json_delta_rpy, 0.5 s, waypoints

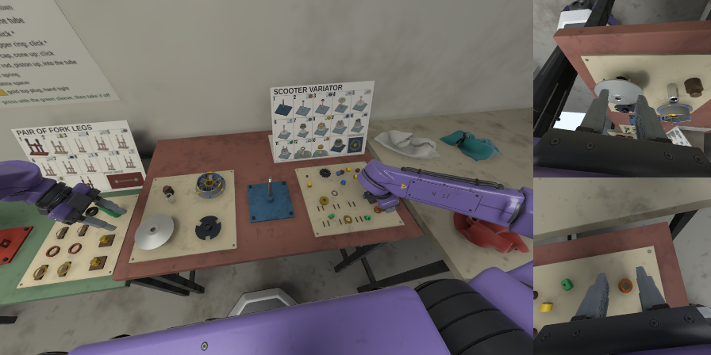R 371 -460 54, 1 -58 -81, -100 0 -1, 42. L 415 391 105, -15 -55 -82, 96 -27 0, 40. Base. Head -9 53. Camera 124 -11 605, 60 -9 -79, -15 -99 0

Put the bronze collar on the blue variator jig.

{"right": {"position": {"x": -0.8, "y": -0.4, "z": -34.2}, "rotation": {"roll": 0.6, "pitch": 0.4, "yaw": -0.5}}, "left": {"position": {"x": 0.2, "y": 0.0, "z": 0.0}}}
